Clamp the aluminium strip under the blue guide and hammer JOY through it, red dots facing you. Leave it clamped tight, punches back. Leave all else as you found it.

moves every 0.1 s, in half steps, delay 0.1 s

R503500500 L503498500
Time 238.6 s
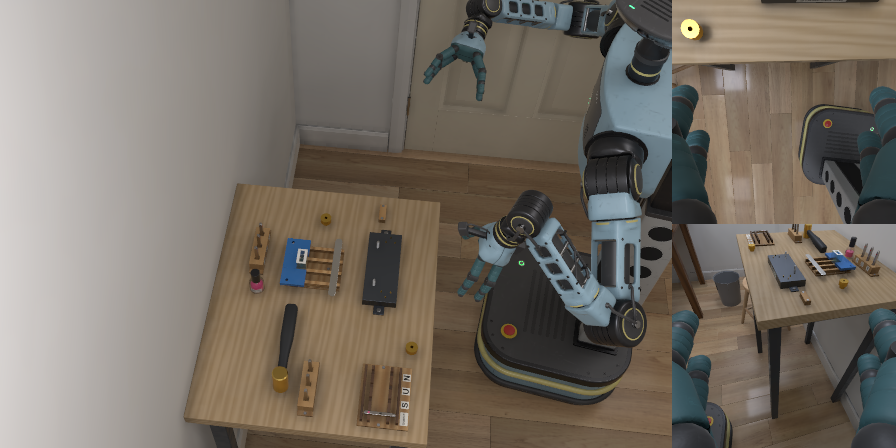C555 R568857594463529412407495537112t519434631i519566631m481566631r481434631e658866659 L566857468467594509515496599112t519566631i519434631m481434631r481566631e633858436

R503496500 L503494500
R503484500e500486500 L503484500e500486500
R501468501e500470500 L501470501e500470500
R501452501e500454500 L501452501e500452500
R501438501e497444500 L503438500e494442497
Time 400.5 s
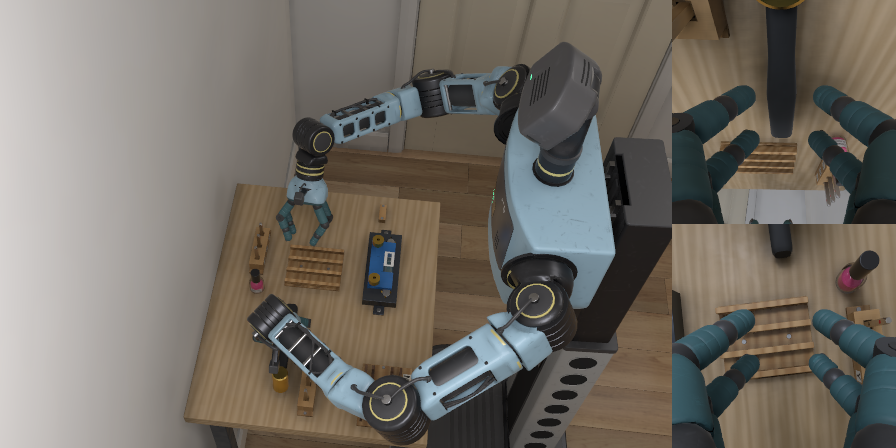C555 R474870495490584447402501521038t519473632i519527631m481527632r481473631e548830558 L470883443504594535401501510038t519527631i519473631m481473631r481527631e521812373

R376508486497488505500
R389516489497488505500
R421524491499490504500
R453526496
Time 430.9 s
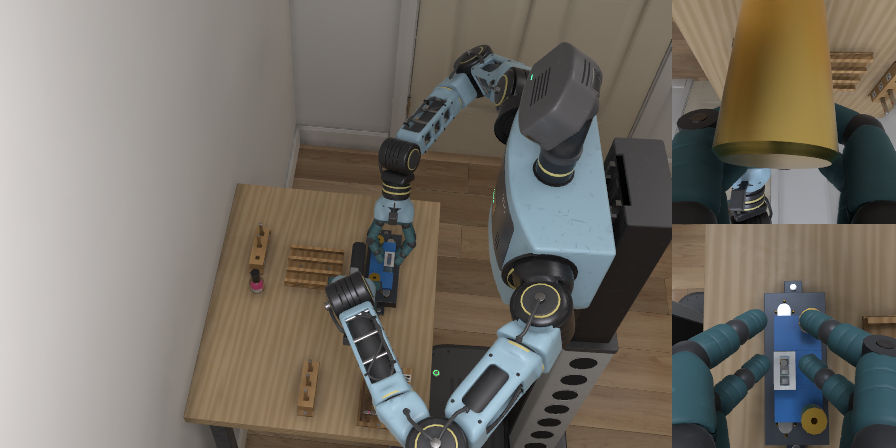C555 R526875485493583444401500512021t519481632i519518631m481519631r481482631e577828575 L506850448506586551401500512000t519503628i519494628m481483631r481517631e535799350

R502514499
hold
hold
hold
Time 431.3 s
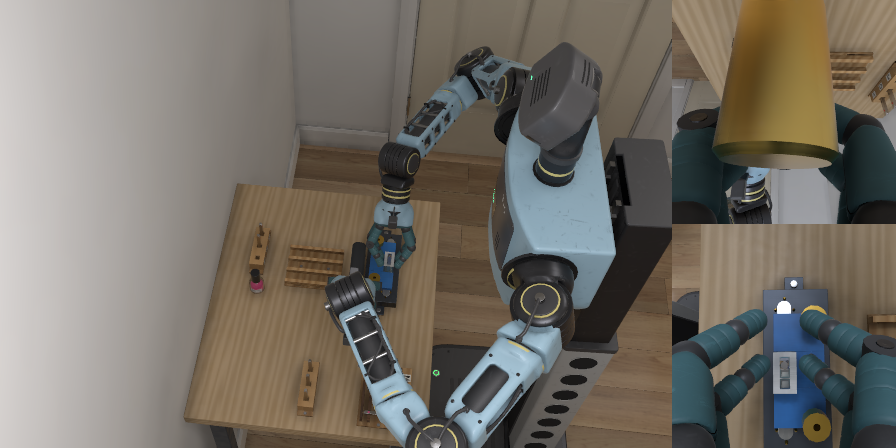C555 R526877485493583444401500513021t519481632i519518631m481519631r481482631e578829575 L506850448506586551401500512000t519503628i519494628m481483631r481517631e535799350

Rm500492500r500507500
Rm500485494r500515494
Rm500485494r500515494
Rm500485493r500515493
Rm500486493r500514493
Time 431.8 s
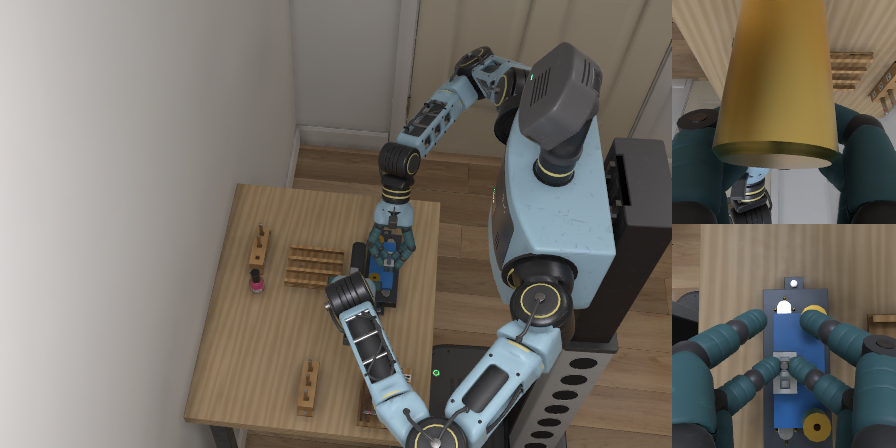C555 R526877485493583444401500513021t519481632i519518631m481509628r481491628e578829575 L506850448506586551401500512000t519503628i519494628m481483631r481517631e535799350

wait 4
R502490501
R502478501
R502464501
R502452499
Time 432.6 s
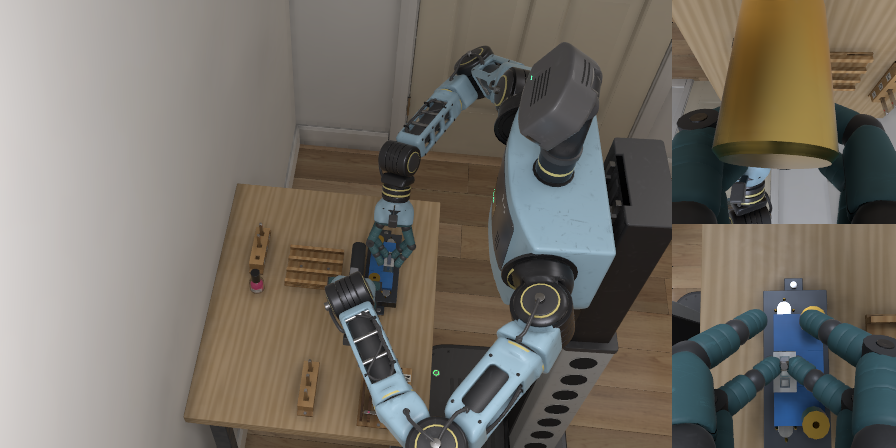C555 R526874485493583444401500513021t519481632i519518631m481509628r481491628e577828575 L506850448506586551401500512000t519503628i519494628m481483631r481517631e535799350

R500446500
R496444501
R495454512
R495472520
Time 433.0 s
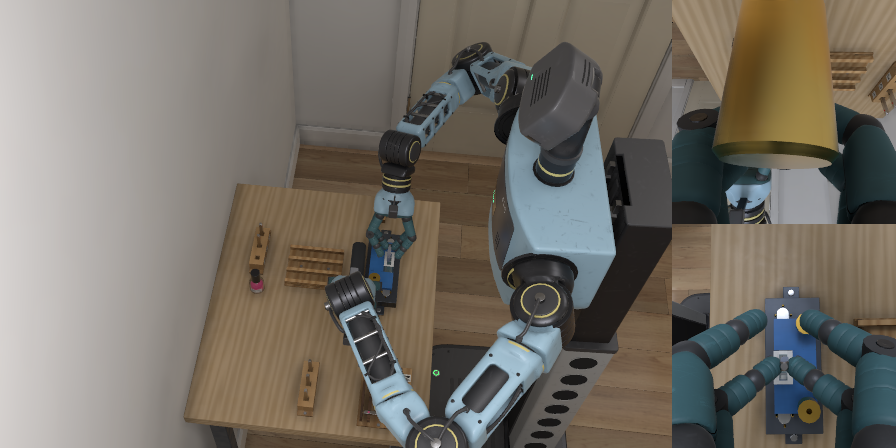C555 R525865485493583444401500513021t519481632i519518631m481509628r481491628e575826576 L506850448506586551401500512000t519503628i519494628m481483631r481517631e535799350

R497494519502500499500
R501512512 L504496499496500501500
R504514505
hold
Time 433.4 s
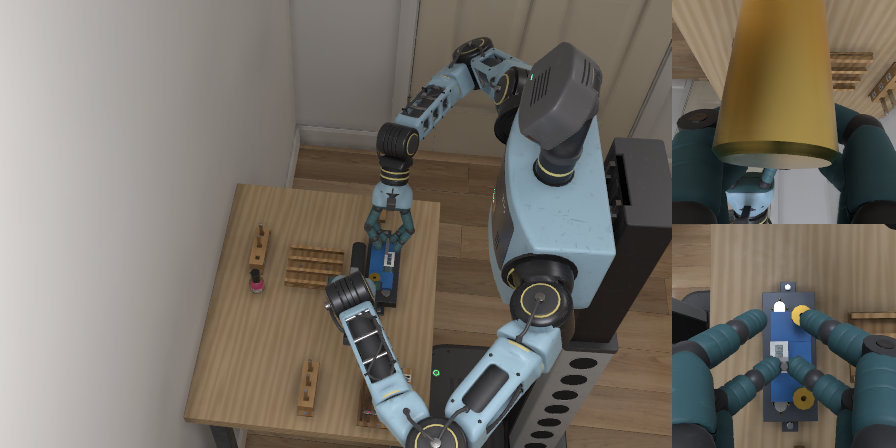C555 R525866488493583445401500513021t519481632i519518631m481509628r481491628e576824578 L506850448506586550401500512000t519503628i519494628m481483631r481517631e535799351

hold
hold
R492492500
R480486501
R449484504
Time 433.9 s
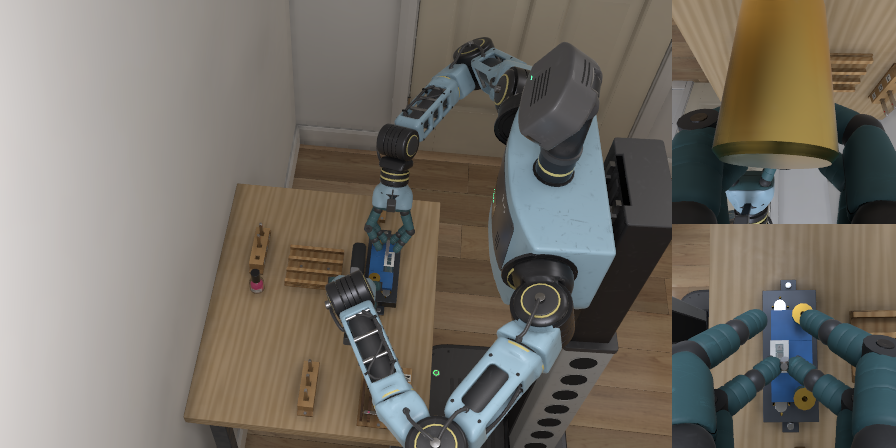C555 R523865488493583445401500513021t519481632i519518631m481509628r481491628e575825577 L506850448506586550401500512000t519503628i519494628m481483631r481517631e535798351

R421490505
R392496507
R375504507
R370508509500500500500
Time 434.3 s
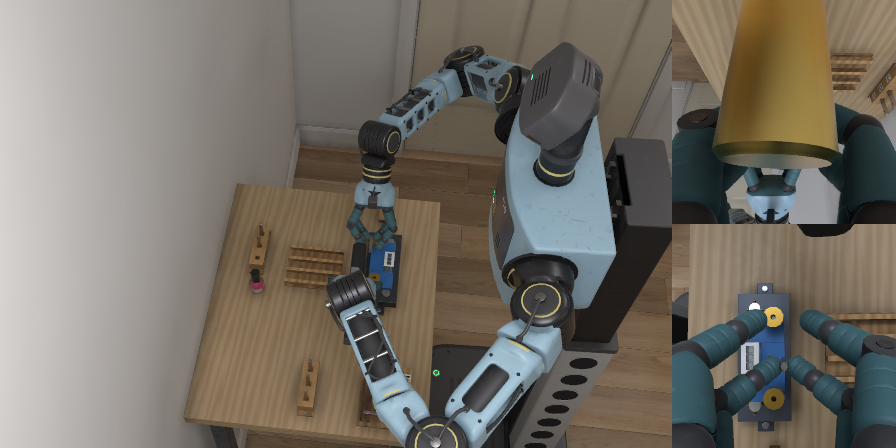C555 R510864489494583445401501512021t519481632i519518631m481509628r481491628e566829572 L506850448506586550401500512000t519503628i519494628m481483631r481517631e535798351

R368514509
R368516509
R365518508501500502500
R368522509
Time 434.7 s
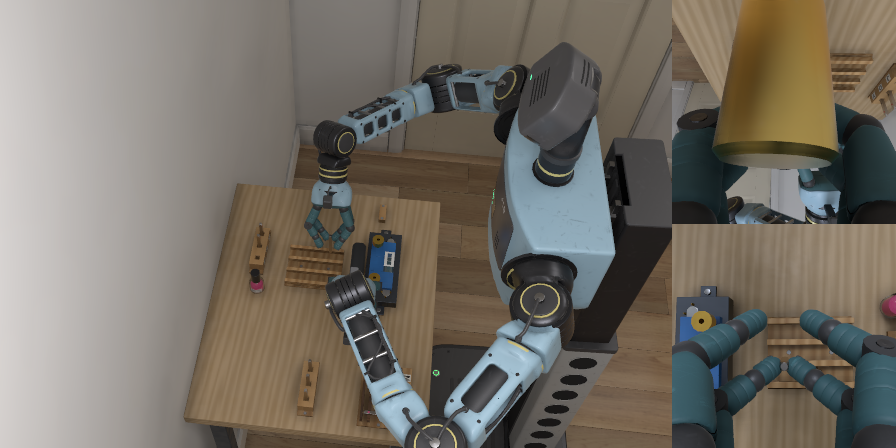C555 R488866490495583444401502512021t519481632i519519631m481509628r481491628e552831561 L506850448506586550401500512000t519503628i519494628m481483631r481517631e535798351

R368524509
R376526509
R388526508
R415524507
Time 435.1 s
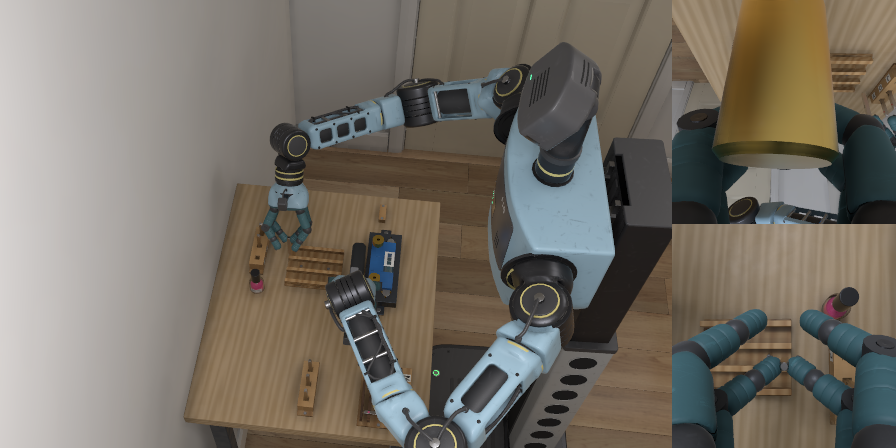C555 R466871491496583444401502511021t519481632i519519631m481509628r481491628e539828548 L506850448506586550401500512000t519503628i519494628m481483631r481517631e535798351

R443518505
R472512504
hold
hold
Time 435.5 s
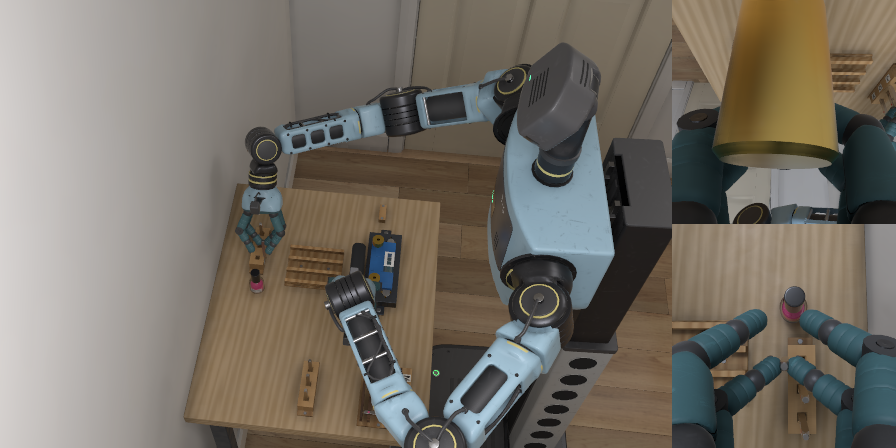C555 R456874492495583444401501511021t519481632i519519631m481509628r481491628e534825542 L506850448506586550401500512000t519503628i519494628m481483631r481517631e535798350

L502496501
hold
hold
R496500501
R488502503
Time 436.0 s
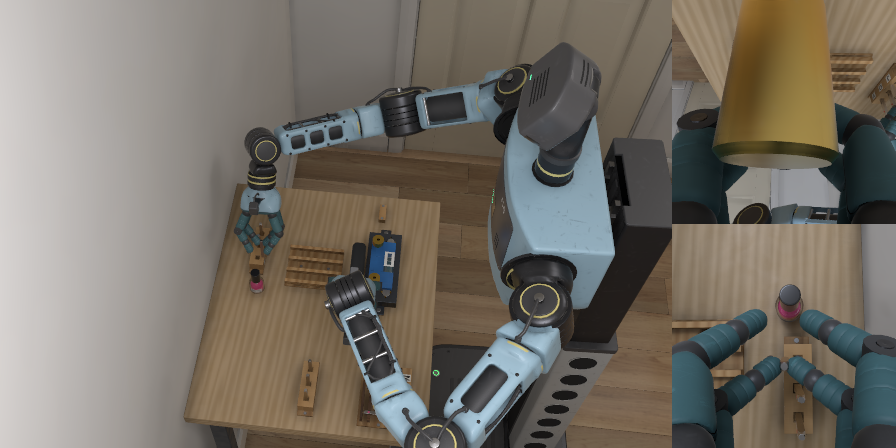C555 R456874492494583445401501512021t519481632i519519631m481509628r481491628e533825542 L506850448506586550401500512000t519503628i519494628m481483631r481517631e535798351

R483502505
R483504505
R488506503
R495512504
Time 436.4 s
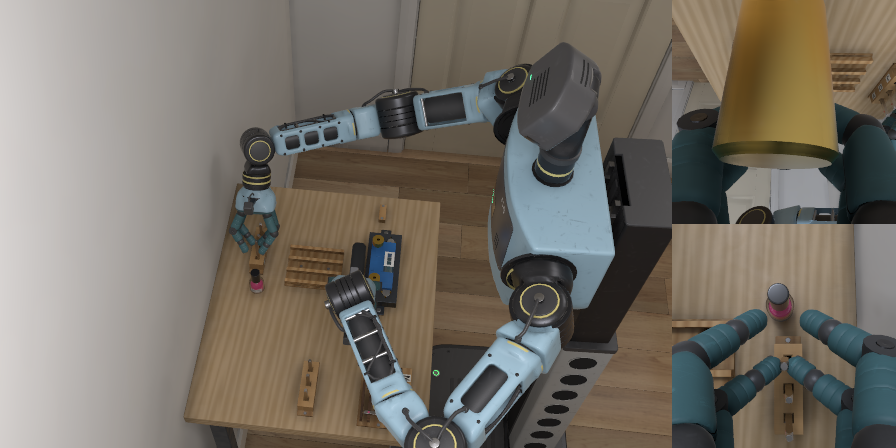C555 R453875493494583445401501512021t519481632i519519631m481509628r481491628e531823539 L506850448506586550401500512000t519503628i519494628m481483631r481517631e535798351

R501518502
R502522501
R504526501
R504526501
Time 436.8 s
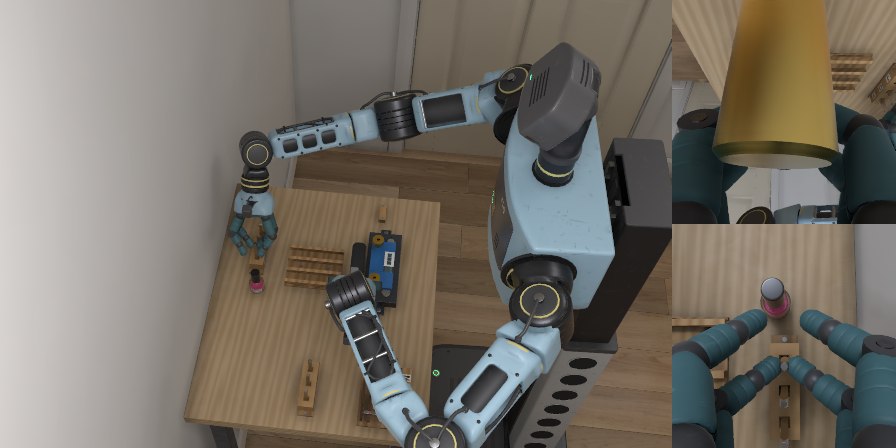C555 R452879493494583445401501512021t519481632i519519631m481509628r481491628e531823537 L506850448506586550401500512000t519503628i519494628m481483631r481517631e535798351

R504520501
hold
hold
hold
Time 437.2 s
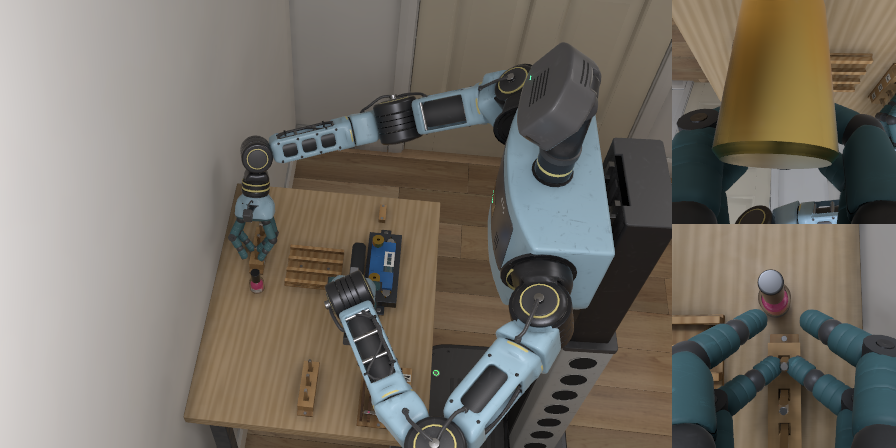C555 R452881493494583445401501512021t519481632i519519631m481509628r481491628e531823536 L506850448506586550401500512000t519503628i519494628m481483631r481517631e535798351

hold
hold
hold
R504496501
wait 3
Rm500490495r500510495
Rm500497499r500504499
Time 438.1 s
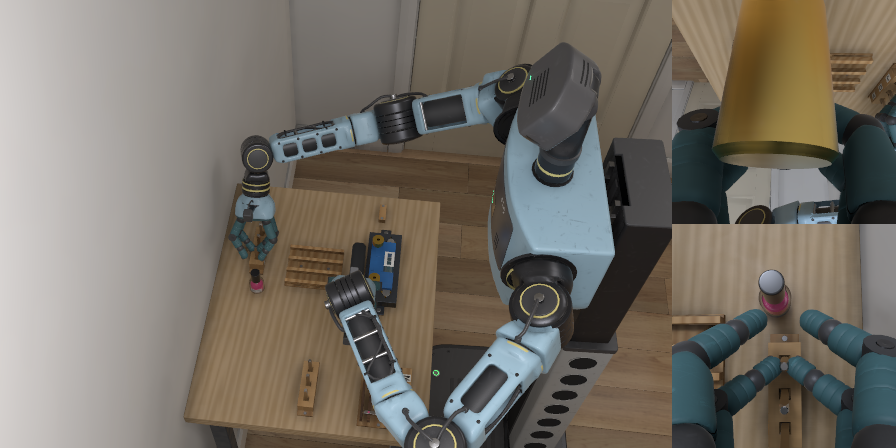C555 R452881493494583445401501512022t519481632i519519631m481510628r481490629e531824536 L506850448506586550401500512000t519503628i519494628m481483631r481517631e535798351

Rt500499500i500501500m500501500r500499500
Rt500496500i500504500m500503500r500497500
Ri500502500m500503500r500497500
hold
Rm500504501r500495501
Rt500501500m500506502r500493502
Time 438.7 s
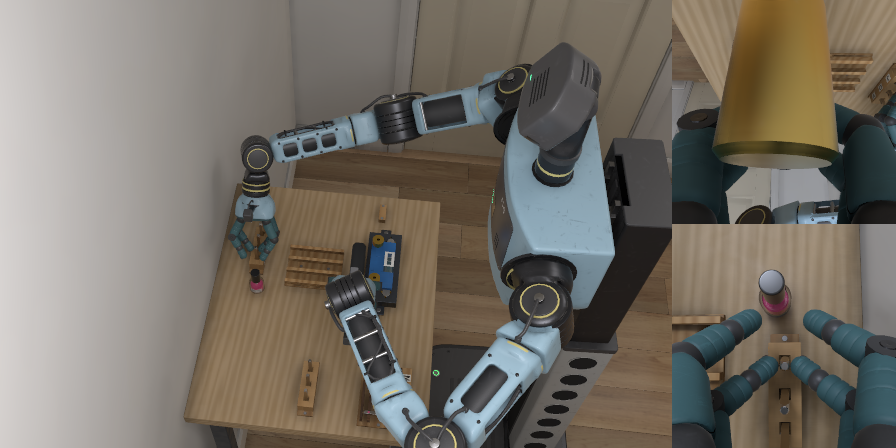C555 R452881493494583445401501512027t519477632i519521631m481513629r481487629e531824536 L506850448506586550401500512000t519503628i519494628m481483631r481517631e535798351

Rm500506502r500493502
R504488501m500505502
R504478501m500504501r500497501
R505460503
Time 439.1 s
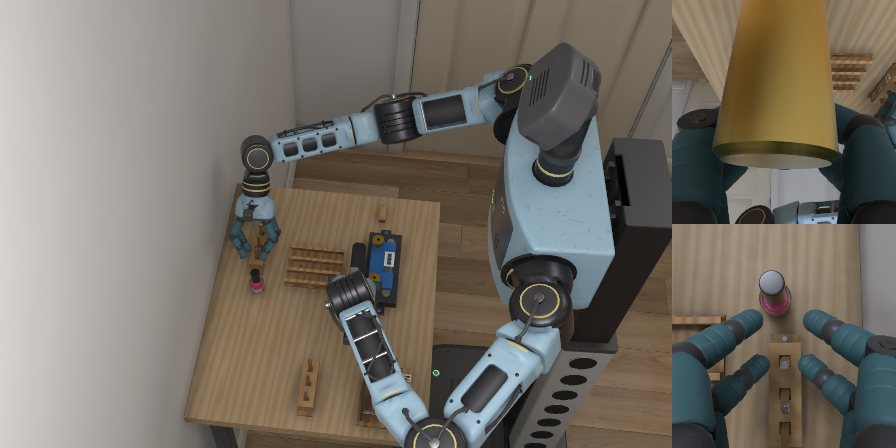C555 R452880493494583445401501512026t519478632i519521631m481520631r481480631e531824537 L506850448506586550401500512000t519503628i519494628m481483631r481517631e535798351

R504450507
R505454526r500499500
R508470544
R509490547
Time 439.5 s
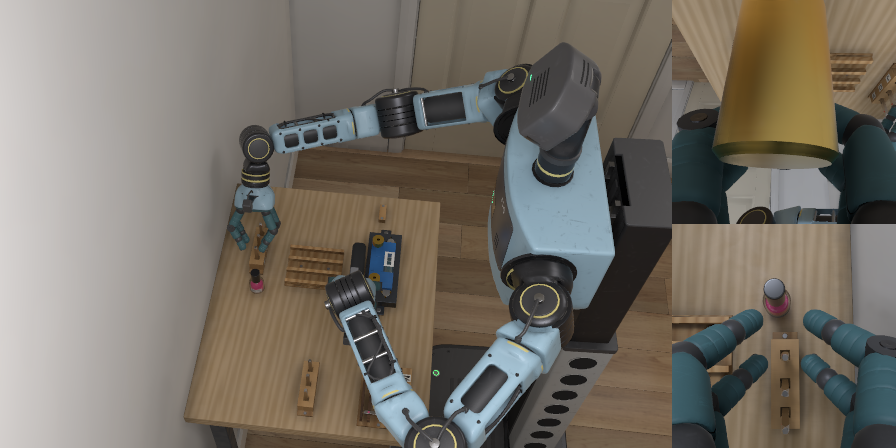C555 R453873496494583445401501512026t519478632i519521631m481521631r481479631e532823541 L506850448506586550401500512000t519503628i519494628m481483631r481517631e535798351

R509504539
R506508523
hold
R504502501501500502500
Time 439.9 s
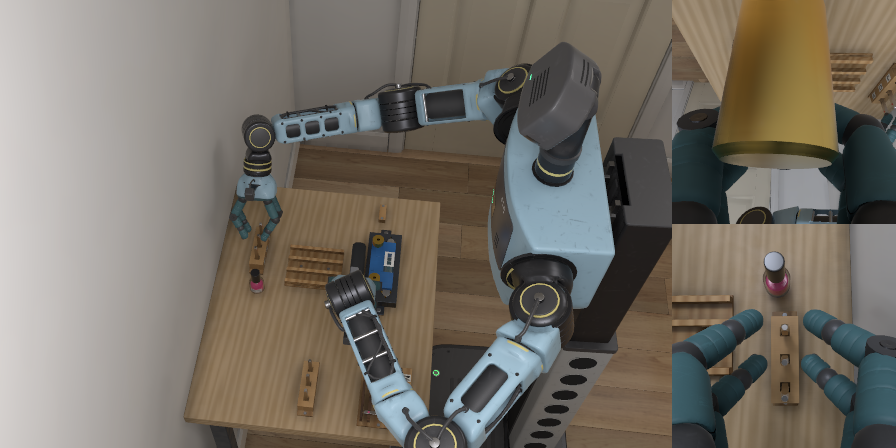C555 R453874501494583445401501512026t519478632i519521631m481521631r481479631e533823543 L506850448506586550401500512000t519503628i519494628m481483631r481517631e535798351

hold
hold
R502498501
hold
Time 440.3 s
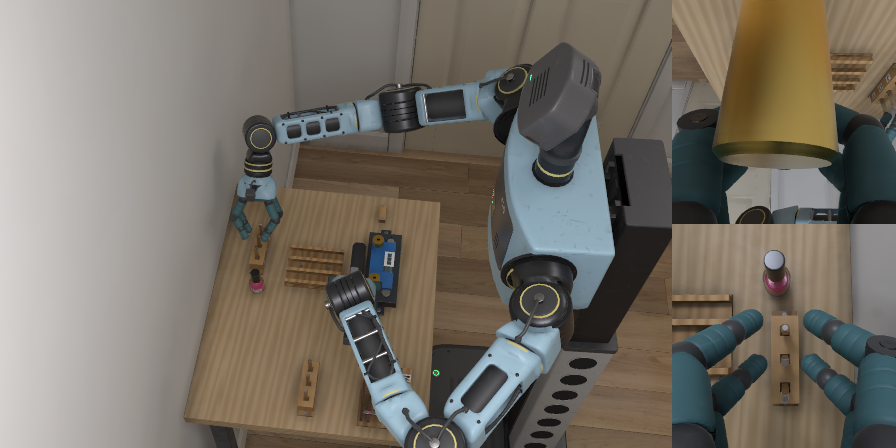C555 R453874501493583445401500512026t519478632i519521631m481521631r481479631e533823543 L506850448506586550401500512000t519503628i519494628m481483631r481517631e535798351

R502504501498500501500
R502512499
R504524499
R504530499
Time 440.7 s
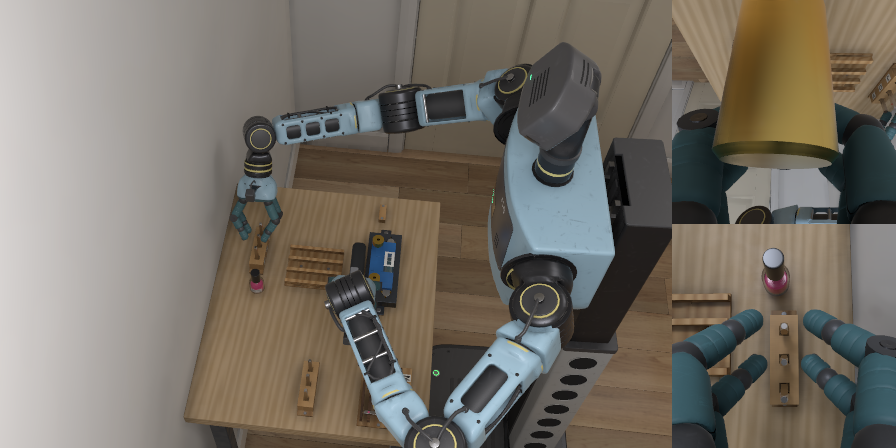C555 R453877501493583444401500512026t519478632i519521631m481521631r481479631e533824543 L506850448506586550401500512000t519503628i519494628m481483631r481517631e535798351

R504528501
R502522501
R502512501
hold
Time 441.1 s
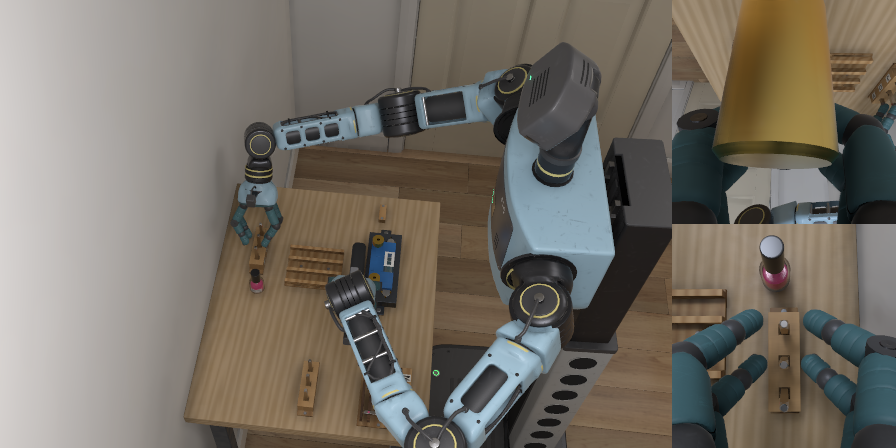C555 R453880501493583444401500512026t519478632i519521631m481521631r481479631e533824541 L506850448506586550401500512000t519503628i519494628m481483631r481517631e535798351

hold
R504500501
hold
Rm500499500r500501500
Rm500488498r500512498
Rm500485495r500515495
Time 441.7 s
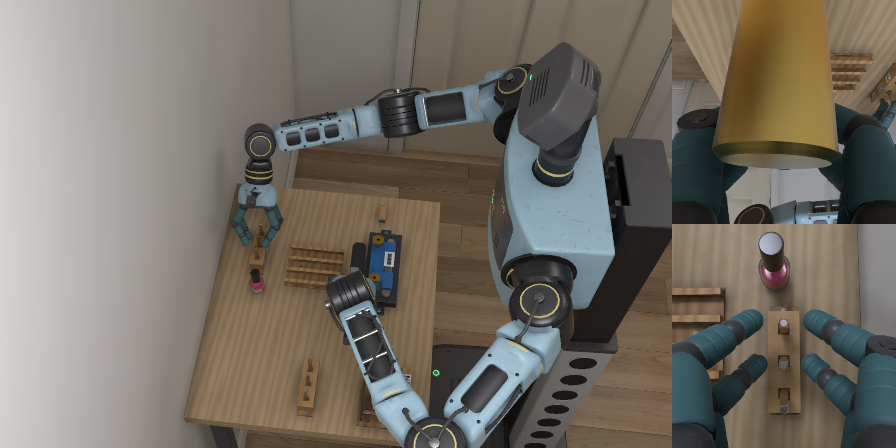C555 R453881501493583444401500512026t519478632i519521631m481515630r481485630e533824541 L506850448506586550401500512000t519503628i519494628m481483631r481517631e535798351

Rm500485494r500515494
Rm500485493r500515493
Rm500486493r500514493
Rm500486493r500514493
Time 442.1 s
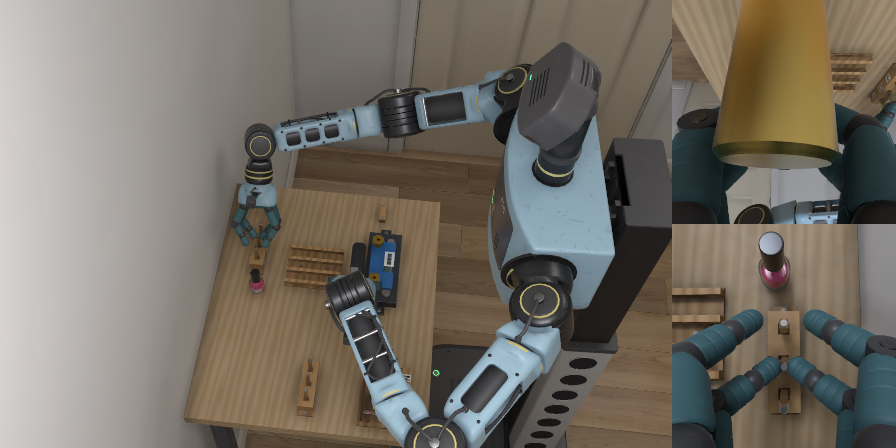C555 R453881501493583444401500512026t519478632i519521631m481509627r481491628e533824541 L506850448506586550401500512000t519503628i519494628m481483631r481517631e535798351

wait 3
R504486499
R504472501e499490511
R508456500e501488520
R518448499
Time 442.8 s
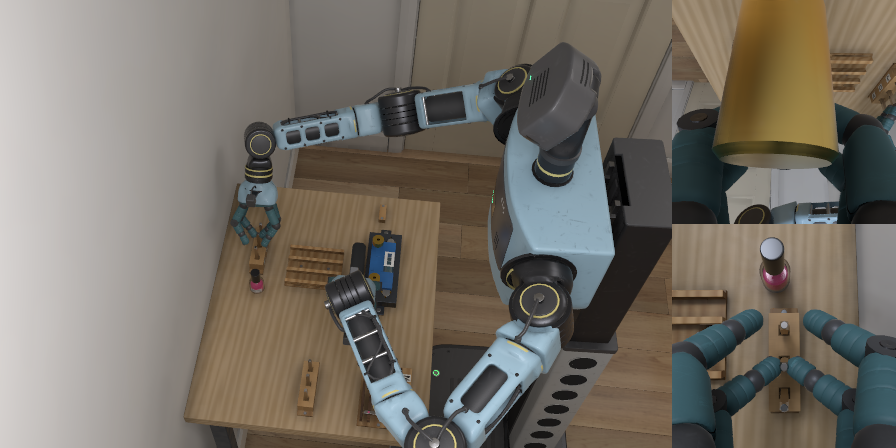C555 R453878501493583444401500512026t519478632i519521631m481509627r481491628e533824543 L506850448506586550401500512000t519503628i519494628m481483631r481517631e535798351

R545448492
R579456487
R611464480
R631472477
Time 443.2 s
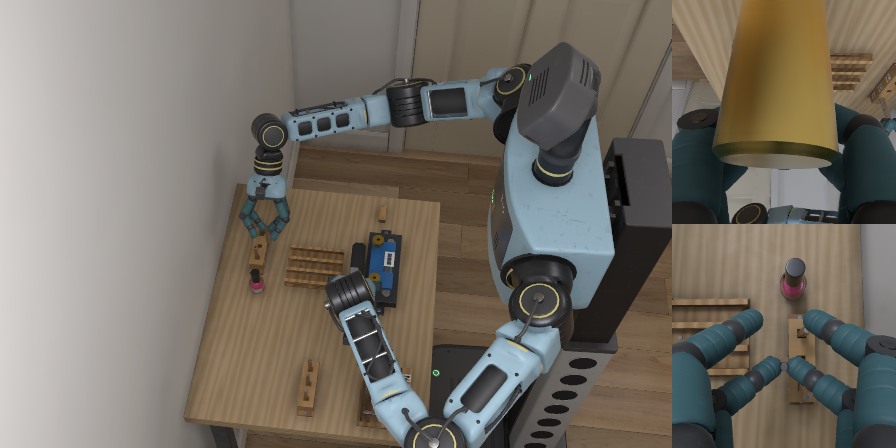C555 R463870499493583445401499512026t519478632i519521631m481509627r481491628e541827553 L506850448506586550401500512000t519503628i519494628m481483631r481517631e535798351

R638478475
R640482474
R638486475
R638488473
